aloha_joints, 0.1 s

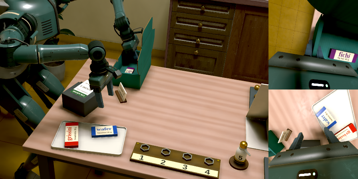R joints 124 66 -122 92 -80 80 36, 492 -406 120, 16 1 -99, -23 -97 -5, 73. L joints 96 28 -105 99 -112 68 74, 540 80 25, 43 -3 -90, -7 -100 0, 9. Torso joints 278. Base. Camera 781 -1567 977, -13 82 -56, 98 18 4
[1.670, 0.485, -1.827, 1.728, -1.955, 1.190, 1.286, 0.08, 2.159, 1.151, -2.121, 1.609, -1.393, 1.404, 0.633, 0.66, 0.278, 0.000, 0.000, 0.000]

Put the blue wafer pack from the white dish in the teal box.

[1.663, 0.486, -1.836, 1.738, -1.986, 1.182, 1.308, 0.00, 2.132, 1.200, -2.095, 1.526, -1.394, 1.400, 0.241, 0.66, 0.278, 0.000, 0.000, 0.000]
